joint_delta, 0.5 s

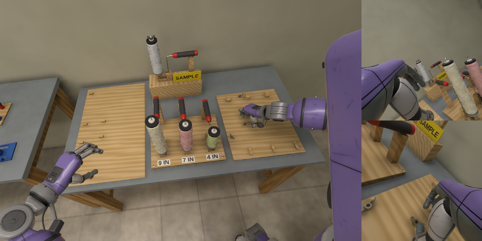R joints 63 64 -68 98 34 -41 55, 508 -317 46, 0 1 -100, 100 -2 0, 20, tips 17 22 107, 17 72 107, 6 44 74, -10 40 66. L joints 54 55 -5 78 115 -71 -53, 550 334 312, 27 -53 -81, -58 58 -57, 51, tips 15 -14 124, 24 -80 125, 6 -79 125, -10 -40 66. Torso joints 448. Base. Camera 212 189 861, 49 -24 -84, -51 -86 -6

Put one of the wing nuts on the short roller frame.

R485483499469477520501501t500499500m499500500r500500500 Lt500500500r500500500 B500500500
